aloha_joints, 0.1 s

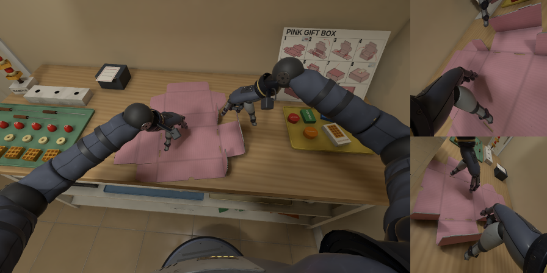R joints 52 50 -51 105 76 -69 -12, 524 -182 130, -3 -4 -100, 56 83 -5, 71, tips 15 -12 123, 16 103 125, 6 43 74, -10 40 66, -22 39 60. L joints 46 29 -59 103 40 -69 23, 527 42 57, -1 1 -100, -79 62 2, 96, tips 15 12 123, 21 -105 124, 4 -105 125, -13 -107 122, -28 -102 104. Torso joints 720. Base. Head -8 54. Camera 123 -10 602, 58 -8 -81, -14 -99 0
[0.797, 0.511, -1.036, 1.805, 0.707, -1.198, 0.394, 1.00, 0.015, 0.012, 0.123, 0.021, -0.105, 0.124, 0.004, -0.105, 0.125, -0.013, -0.107, 0.122, -0.028, -0.102, 0.104, 0.899, 0.875, -0.897, 1.833, 1.321, -1.202, -0.216, 0.73, 0.015, -0.012, 0.123, 0.016, 0.103, 0.125, 0.006, 0.043, 0.074, -0.010, 0.040, 0.066, -0.022, 0.039, 0.060, 0.720, 0.000, 0.000, 0.000, -0.140, 0.944]

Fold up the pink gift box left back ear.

[0.796, 0.511, -1.037, 1.805, 0.707, -1.197, 0.394, 0.82, 0.015, 0.011, 0.123, 0.016, -0.106, 0.123, 0.005, -0.053, 0.099, -0.012, -0.052, 0.102, -0.024, -0.065, 0.104, 0.899, 0.875, -0.898, 1.833, 1.321, -1.202, -0.216, 0.73, 0.015, -0.012, 0.123, 0.015, 0.105, 0.124, 0.006, 0.043, 0.074, -0.010, 0.040, 0.066, -0.021, 0.039, 0.060, 0.720, 0.000, 0.000, 0.001, -0.141, 0.943]
